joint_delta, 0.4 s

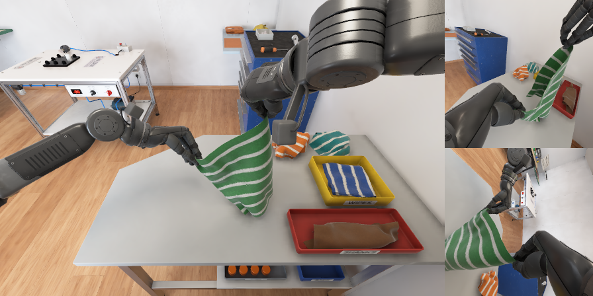R joints 147 34 -120 120 83 -51 25, 461 -93 342, 45 -32 -83, 58 82 0, 0, tips 13 40 124, 20 49 125, 4 48 126, -13 48 121, -28 49 109. L joints 71 51 -67 104 105 -49 26, 460 70 197, -36 -61 -70, -86 51 0, 0, tips 14 -45 125, 21 -53 126, 4 -49 126, -13 -47 121, -27 -49 109. Torso joints 278. Base. Head 0 40. Camera 103 1 573, 73 0 -68, 0 -100 0

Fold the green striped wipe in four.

R512470500503531427657500t504523490i499488495m501493496r500500500l500500500 L596557466621341450691501t504476490i499517493m501507496r500500500l500500500 B500500500
